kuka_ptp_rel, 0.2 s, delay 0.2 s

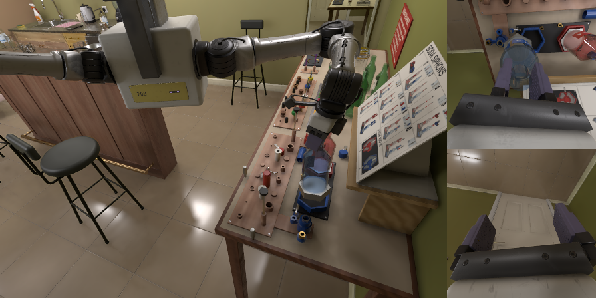R joints 120 39 -105 83 -68 97 -138, 567 -254 485, 0 0 -100, 0 100 0, 94. L joints 73 100 -72 118 103 -89 75, 316 505 301, -5 -17 -98, -83 55 -5, 30. Torso joints 454. Base. Camera 863 328 751, -75 -12 -65, -7 99 -10

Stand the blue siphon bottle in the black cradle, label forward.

R: PTP_REL {A1 0.04, A2 -0.05, A3 0.02, A4 -0.09, A5 0.04, A6 0.06, A7 -0.03}
L: PTP_REL {A1 -1.85, A2 1.06, A3 -3.26, A4 -1.50, A5 0.53, A6 4.65, A7 5.07}
L: GRIP(26.3)
